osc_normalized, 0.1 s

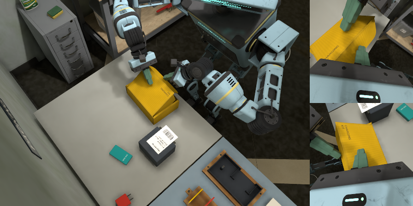R 531 -22 147, 13 61 -78, 98 -20 0, 0. L 457 10 139, 28 -63 -73, -91 -41 0, 0. Base. Camera 931 468 1116, -31 -36 -88, -75 66 0

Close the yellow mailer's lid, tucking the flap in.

[-0.006, -0.004, -0.003, 0.000, 0.000, 0.000, 1.00, 0.023, -0.001, -0.021, 0.000, 0.000, 0.000, 1.00, 0.000, 0.000, 0.000]
